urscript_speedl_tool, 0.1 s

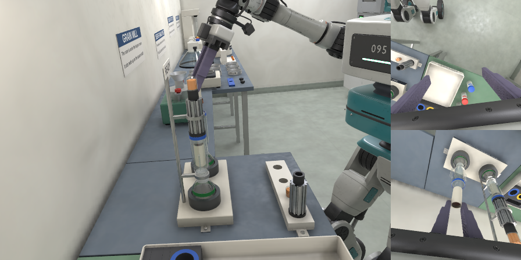R -22 201 782, -48 87 -11, 22 0 -97, 25. L 323 179 322, 0 100 0, 48 0 -88, 128. Base. Camera 1289, -4 39 92, 99 10 0

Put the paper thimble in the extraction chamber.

speedl(in_tool([0.047, -0.003, 0.067, 0.00, 0.00, 0.00]), a=5) # right
rq_move(208) # right
speedl(in_tool([0.000, 0.000, 0.000, 0.00, 0.00, 0.00]), a=5) # left
rq_move(0) # left
set_base([0.000, 0.000, 0.00])
